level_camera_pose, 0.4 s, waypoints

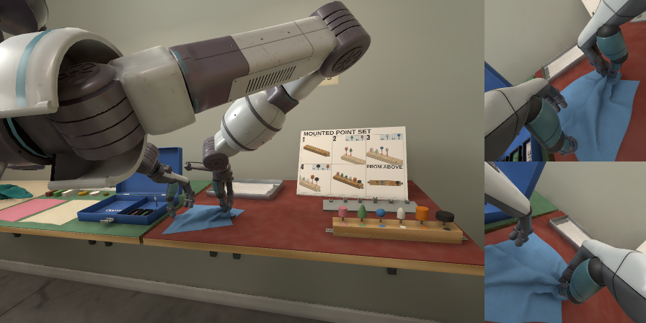R -98 361 919, 0 100 0, 17 0 99, 0, tips 21 42 153, 28 60 154, 6 58 153. L -269 361 936, 0 100 -1, -45 0 -89, 72, tips 21 -11 154, 30 -104 155, 5 -104 154. Base. Camera 412, -2 21 98, 100 9 0
R475590480500600500517500599000t500500500i500500500m500500500 L433590484500600499455500411072t500500500i500500500m500500500 B500500500

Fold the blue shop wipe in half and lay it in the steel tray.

Rt504524491i501484492m500495497 L434596488500600499455500411072t499501499
